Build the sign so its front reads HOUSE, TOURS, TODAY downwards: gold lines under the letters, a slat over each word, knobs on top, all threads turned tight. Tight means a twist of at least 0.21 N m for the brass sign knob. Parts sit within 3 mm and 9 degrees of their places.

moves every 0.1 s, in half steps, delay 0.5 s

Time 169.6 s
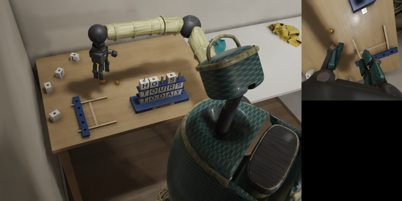C548 R448749517502600499461500408056e556703558

R380538512503536502500e399518432
R381538510503536502500e402520424
R391536510502532504500e407522423
R404532509502528504500e417524423
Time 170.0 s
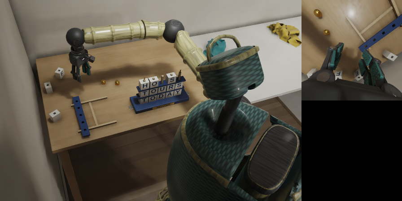C548 R418758519501600499435500424056e535706548

R422526507503524502500e428518425
R438520505502520501500e440514432
R458512505502512501500e461512451
R476508503503506502500
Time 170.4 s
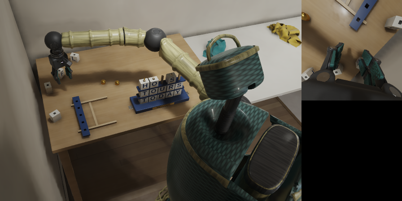C548 R396765521501600499419501441056e513710531

R491506503
R497502501501502503500
hold
hold
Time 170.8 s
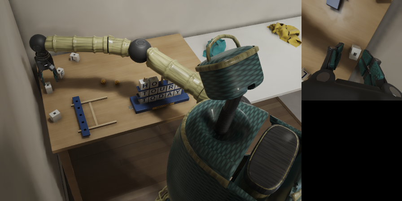C548 R380770523501600499410501456056e499714516

hold
hold
R500512500
R499524502
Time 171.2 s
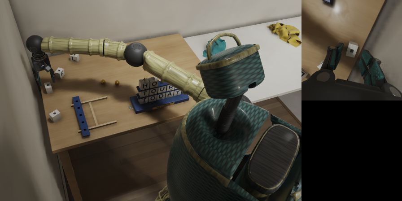C548 R378771523500600500409500458056e498714515

R499536502
R497538501
R498530499
R500520500
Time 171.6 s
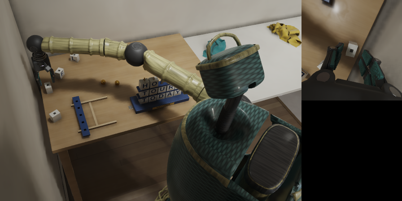C548 R378773523500600500409500458056e498715516

hold
hold
R501498498500500500465
hold
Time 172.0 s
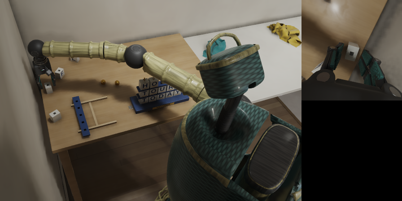C548 R377779523500600500409500458056e498718515

R500500500
hold
hold
hold
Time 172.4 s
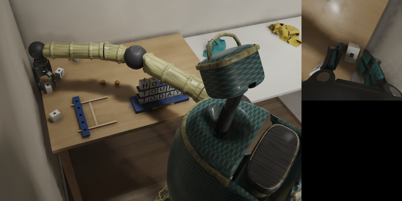C548 R378781523500600500409500458056e498719515

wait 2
R500486500
R503470499e502492504
R520458499500504500500
R543456498500512500500
R573456500500520500500
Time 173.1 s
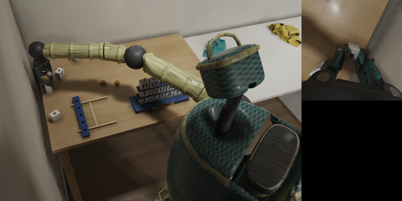C548 R378781524500600500409500458032e498719515

R598462500498526499500e589476593
R612464500497528498500e601480592
R618464502497530498500e606480586
R619462500498532499500e600476574
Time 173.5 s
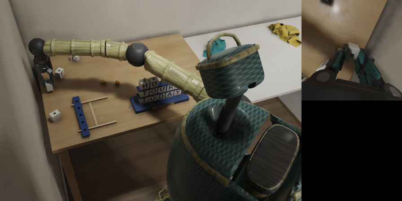C548 R384772523499600501407500463032e503715521

R619464497498532499500e601478565
R618464499497530498500e598476556
R618464499498530496500e599480550
R618464499498532496500e597482543
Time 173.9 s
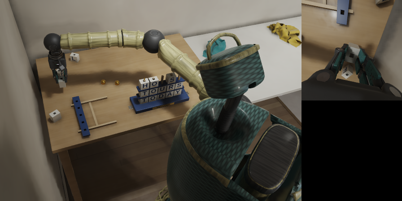C548 R405765523499600501402499481032e525709542

R618464499498532499500e602482539
R618464499498532499500e603486535
R618464499497530498500e600486528
R618466499498530496500e605484524
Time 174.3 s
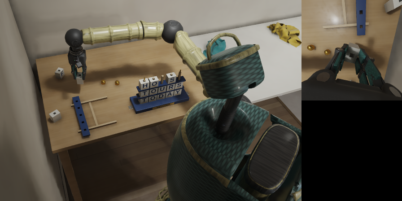C548 R431757523499600501400499505032e548704555

R618466499499532497500e604484519
R618464499499532497500e606490515
R618464499497530498500e605494510
R618464499498530499500e609494505
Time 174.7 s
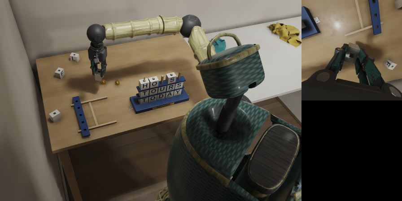C548 R460748523499600500405499531032e571701563

R616464498499532497500e608496502
R617464496499532497500e607500496
R618464499499530497500e611502492
R619466500498530499500e612508485
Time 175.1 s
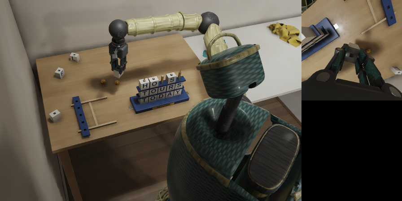C548 R482741523499600500413499550032e594698566

R619464497497532498500e613508481
R616464498498532496500e605514478
R613464498499530497500e603522474
R610466499499530497500
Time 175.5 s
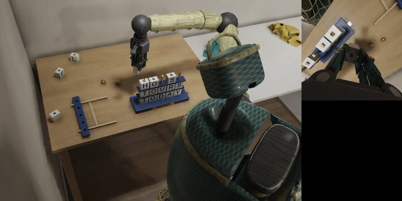C548 R508734523499600501427499569032e619698565

R603470499498528499500
R587478497498524499500
R570490497499518497500
R547512499499512497500
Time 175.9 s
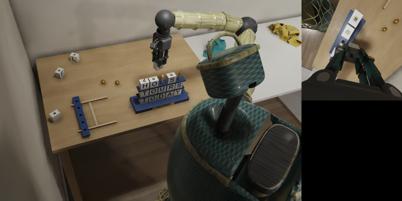C548 R537725523499600500448499585032e644702560

R526532498499508497500
R510532500
R503522499
R499510497
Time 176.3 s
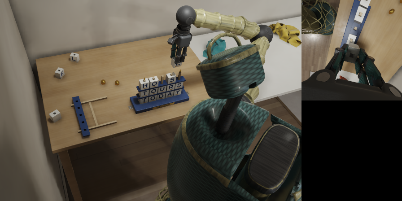C548 R554722523499600500462499592032e661708554

hold
hold
hold
hold
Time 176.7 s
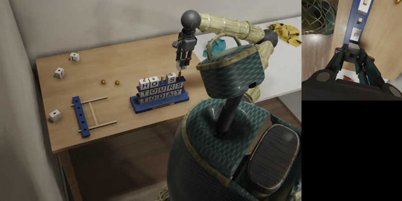C548 R557728523500600500464500593032e666711552

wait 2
R499510502
R499520502
R498522499
R499518497
R498516499
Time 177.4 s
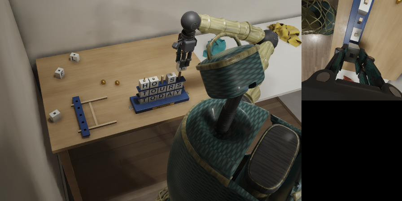C548 R557728523500600500464500593032e666711552

R500512500
R500506500
hold
hold
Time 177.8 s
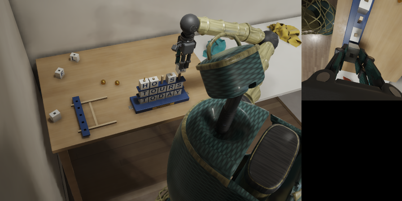C548 R556733523500600500464500593032e667712551

R499514497
R499532497
R500544500
R500546500
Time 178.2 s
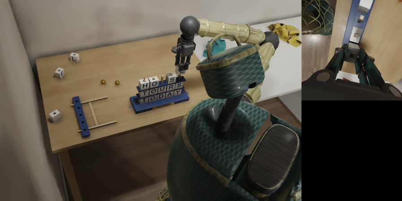C548 R556734523500600500464500593032e668713551

R499538497
R499522497500500500524
R500510500
hold
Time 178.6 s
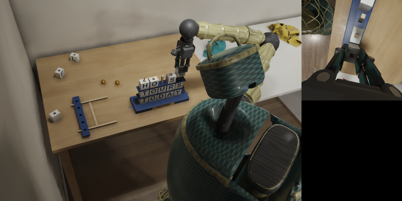C548 R556740523500600500464500593032e669715550

hold
hold
hold
R498484499
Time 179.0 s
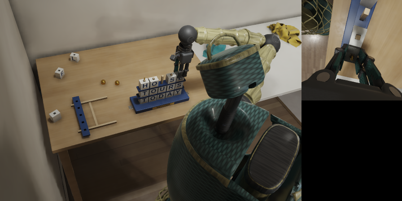C548 R556746523500600500464500593048e670716549

R498464499
R498434499
R499410497
R498400496
R492404497500500500500
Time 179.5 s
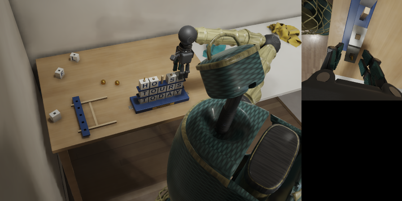C548 R557744523500600500464500593056e670716549

R476426493500498500500e454468521
R456452486500496500500
R427490476500494500500
R405518468500494500500
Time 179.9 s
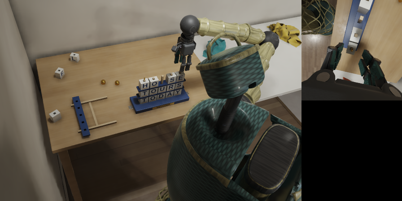C548 R556727523500600500464500593056e666711552

R394534467500492500500
R387540466500492500500e385470529
R387542463500492500500e380476526
R385542462500490500500e379480520
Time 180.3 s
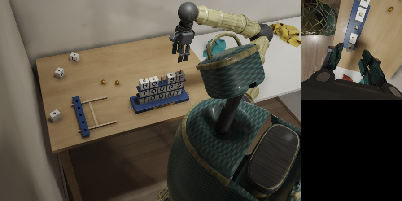C548 R547717520499600500462500592056e653702557

R386542465501490503500e382484513
R387542463501492503500e382488508
R387542463499492502500e381492503
R387542466499492502500e383496497
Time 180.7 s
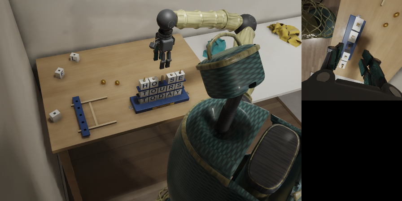C548 R523725513501600500456500590056e628695563

R387542466501492503500e384502492
R387542463501490503500e383506487
R387542463501490503500e384508481
R389542464501492503500e388512476
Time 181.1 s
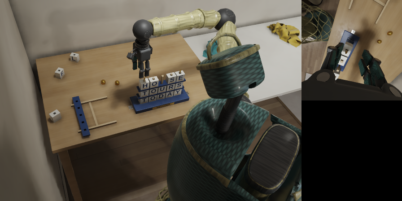C548 R498734505501600500450501587056e601692565

R387542466501492503500e387516470
R386544465501492503500e392516466
R386544465501492503500e394516460
R387542463501490503500e394522456
